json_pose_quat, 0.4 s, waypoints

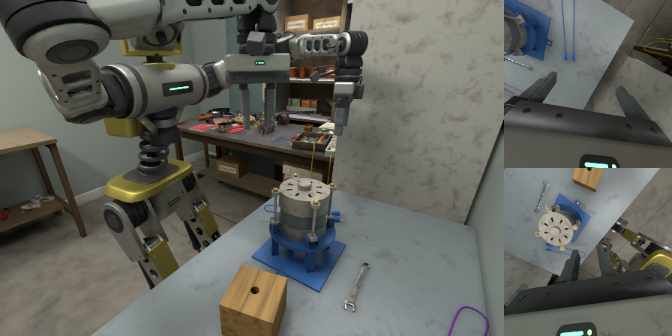R 391 -104 321, 0 0 -100, -80 -61 0, 32. L 518 194 259, 0 0 -100, 0 100 0, 110. Base. Camera 592 -541 426, -41 83 -39, 90 43 -2
{"right": {"position": [0.391, -0.104, 0.321], "rotation": [0.002, 0.896, -0.444, -0.001], "gripper": 0.032}, "left": {"position": [0.518, 0.194, 0.259], "rotation": [0.001, 0.000, 1.000, 0.001], "gripper": 0.110}, "base": [0.000, 0.000, 0.000]}

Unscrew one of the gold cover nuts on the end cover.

{"right": {"position": [0.429, -0.007, 0.279], "rotation": [-0.002, 0.866, -0.500, 0.001], "gripper": 0.019}}
